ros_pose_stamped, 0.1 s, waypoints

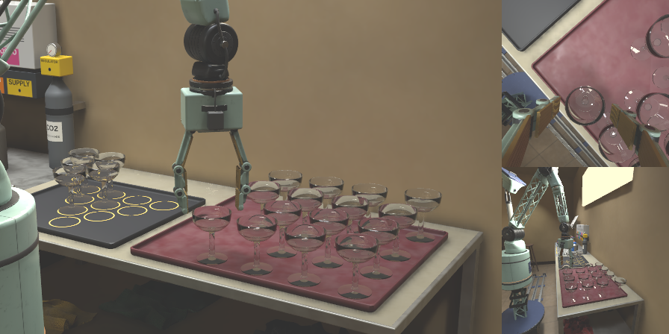R 475 -266 918, 0 0 -100, 59 -81 0, 105. Base. Camera -1003 -1030 1459, 88 40 -27, 42 -91 1
pose: {position: {x: 0.4747, y: -0.2658, z: 0.9181}, orientation: {x: -0.950, y: -0.311, z: 0.001, w: 0.000}}
gripper: {position: 0.1055}
base: {forward: 0.0000, left: 0.0000, turn_left: 0.000}

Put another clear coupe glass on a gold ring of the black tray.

pose: {position: {x: 0.4753, y: -0.2654, z: 0.8982}, orientation: {x: -0.951, y: -0.310, z: 0.001, w: 0.000}}
gripper: {position: 0.0895}
base: {forward: -0.0001, left: -0.0001, turn_left: 0.000}
